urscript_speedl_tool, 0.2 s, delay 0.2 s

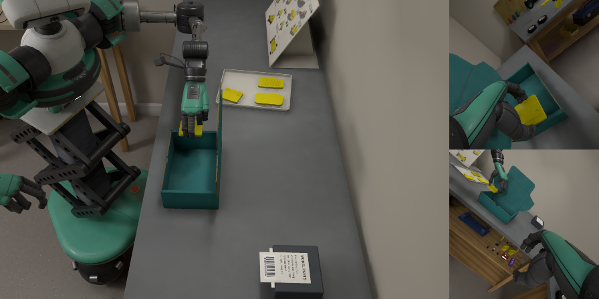R -470 805 568, 25 97 3, 97 -25 8, 48, tips 15 15 124, 24 78 125, 6 78 125, -10 40 66, -22 39 59. L -105 849 876, 0 100 -1, 4 1 100, 55, tips 15 -8 124, 24 -78 125, 6 -78 125, -10 -42 56, -22 -42 51. Base. Camera 973, -1 73 68, 100 1 0

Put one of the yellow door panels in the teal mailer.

speedl(in_tool([0.000, 0.000, 0.000, 0.00, 0.00, 0.00]), a=5) # right
rq_move(126) # right
set_thumb([0.000, 0.000, 0.000]) # right
set_index([0.000, 0.000, 0.000]) # right
set_middle([0.000, 0.000, 0.000]) # right
set_ring([0.000, 0.000, 0.000]) # right
set_little([0.000, 0.000, 0.000]) # right
speedl(in_tool([-0.011, -0.098, 0.205, 0.00, 0.00, 0.00]), a=5) # left
rq_move(149) # left
set_thumb([0.000, 0.000, 0.000]) # left
set_index([0.000, 0.000, 0.000]) # left
set_middle([0.000, 0.000, 0.000]) # left
set_ring([0.000, 0.000, 0.000]) # left
set_little([0.000, 0.000, 0.000]) # left
set_base([0.000, 0.000, 0.00])
